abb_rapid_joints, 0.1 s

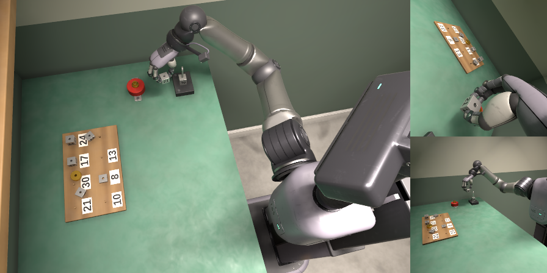R joints 142 115 78 105 -88 -94 -17, 331 -468 140, 1 2 -100, 98 20 2, 19, tips 12 23 104, 20 54 105, 5 55 105, -9 36 47. Torso joints 716. Base. Camera 367 80 902, -13 -39 -91, -97 23 5
MoveAbsJ [142.1,114.5,78.1,104.8,-88.1,-94.5,-17.5], vmax, fine, tool0;
g_MoveTo 19.0;
Set_thumb [12.4,22.9,104.3];
Set_index [20.3,54.2,105.2];
Set_middle [4.8,54.8,104.7];
Set_ring [-8.5,35.5,47.3];
Set_torso [715.7];
Set_base [0.0,0.0,0.0];

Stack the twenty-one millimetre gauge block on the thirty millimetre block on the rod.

MoveAbsJ [141.4,118.1,85.6,105.0,-93.3,-99.9,-13.1], vmax, fine, tool0;
g_MoveTo 4.4;
Set_thumb [14.2,39.0,99.5];
Set_index [19.1,46.3,102.9];
Set_middle [4.5,47.0,101.6];
Set_ring [-8.5,35.2,48.0];
Set_base [-0.2,0.0,0.0];
